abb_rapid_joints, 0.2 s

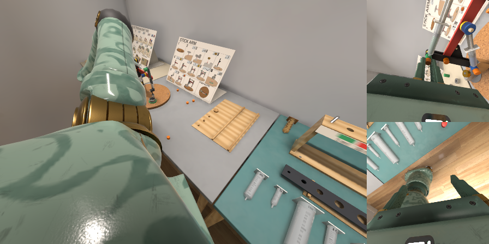R joints 126 58 -76 134 -106 131 -146, 346 -222 254, 0 0 -100, 0 -100 0, 110. L joints -16 114 -99 85 1 -127 3, 173 819 210, 83 56 -1, 0 -1 -100, 14. Torso joints 203. Base. Head 66 46. Camera 161 74 457, 28 64 -72, 91 -41 0
T_ROB_R: MoveAbsJ [126.5,58.1,-75.7,134.5,-105.6,131.3,-145.9], vmax, fine, tool0;
T_ROB_R: g_MoveTo 110.0;
T_ROB_L: MoveAbsJ [-16.4,114.2,-99.0,85.0,1.4,-127.4,3.2], vmax, fine, tool0;
T_ROB_L: g_MoveTo 13.6;
Set_torso [203.1];
Set_base [0.0,0.0,0.0];
Set_head [66.0,45.8];

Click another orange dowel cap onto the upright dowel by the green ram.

T_ROB_R: MoveAbsJ [126.5,58.1,-75.7,134.4,-105.6,131.3,-145.9], vmax, fine, tool0;
T_ROB_L: MoveAbsJ [-17.5,114.7,-98.4,85.0,0.7,-126.3,2.8], vmax, fine, tool0;
T_ROB_L: g_MoveTo 0.4;
